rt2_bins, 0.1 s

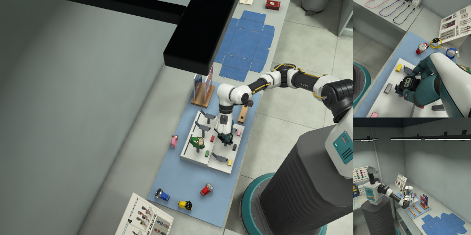R 366 -278 155, -18 11 -98, 57 82 -1, 16, tips 15 25 124, 16 68 125, 6 45 63, -10 42 56, -22 42 51. Base. Camera 667 263 1397, -6 -49 -87, -97 24 -7

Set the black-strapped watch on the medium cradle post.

0 129 128 127 129 129 128 253 128 128 128 128 128 128 128 128 128 128 128 128 128 128 128 128 128 128
